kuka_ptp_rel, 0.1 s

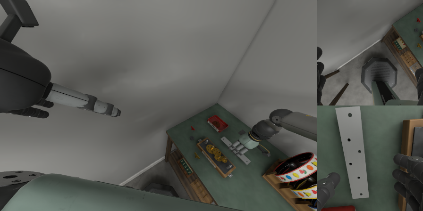R joints 87 68 -114 97 -64 -1 -12, 452 -438 84, -3 4 -100, -63 77 5, 75, tips 0 -53 145, 23 41 147, 0 40 147, -23 43 147. L joints 22 132 65 144 -66 67 -82, 244 193 594, 42 0 -91, 0 -100 0, 126, tips 0 76 145, 23 -74 147, 0 -74 147, -23 -74 147. Torso joints 846. Base. Camera 131 11 752, 66 10 -74, 15 -99 0

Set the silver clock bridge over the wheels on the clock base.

R: PTP_REL {A1 -0.80, A2 -0.79, A3 -0.16, A4 -2.15, A5 0.90, A6 0.61, A7 -1.14}
R: GRIP(62.7)
R: SET_thumb({thumb_x 0.0, thumb_y 2.9, thumb_z 0.0})
R: SET_index({index_x 0.0, index_y -3.4, index_z 0.0})
R: SET_middle({middle_x 0.0, middle_y -3.4, middle_z 0.0})
R: SET_ring({ring_x 0.0, ring_y 3.3, ring_z 0.0})
L: PTP_REL {A1 0.00, A2 0.00, A3 0.03, A4 0.02, A5 0.03, A6 0.01, A7 0.05}
